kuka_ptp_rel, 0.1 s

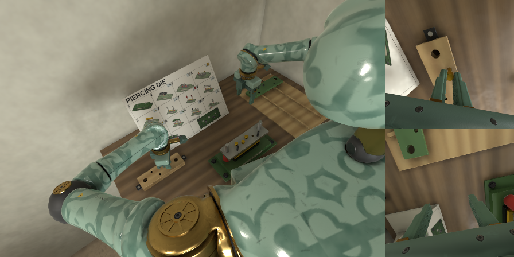R joints 88 22 -103 66 -115 88 -86, 564 -159 115, 0 0 -100, -97 -26 0, 68. L joints 67 53 -89 106 94 -90 -22, 414 261 53, 0 1 -100, -97 26 0, 12. Torso joints 390. Base. Camera -12 215 779, 60 -12 -79, -33 -94 -12

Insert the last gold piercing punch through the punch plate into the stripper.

L: PTP_REL {A1 0.60, A2 0.24, A3 0.07, A4 0.61, A5 0.73, A6 -0.69, A7 0.48}
L: GRIP(0.2)
